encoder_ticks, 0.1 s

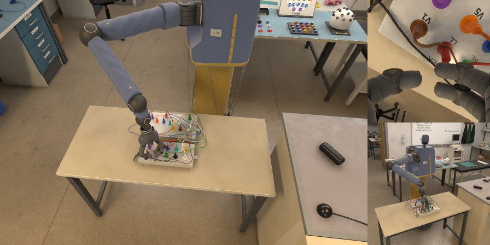R joints 101 59 -123 105 -52 -4 14, 756 -410 84, 20 12 -97, -49 87 1, 16, tips 0 -21 159, 15 17 159, -15 19 160. Torso joints 727. Base. Camera 1490 -229 1249, -64 -1 -77, -1 100 0
3195,2720,649,3246,1451,2002,2211,16,0,-21,159,15,17,159,-15,19,160,727,0,0,2048

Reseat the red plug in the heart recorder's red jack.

3188,2721,647,3253,1459,1986,2213,20,0,-20,158,15,28,165,-15,19,160,726,0,0,2048
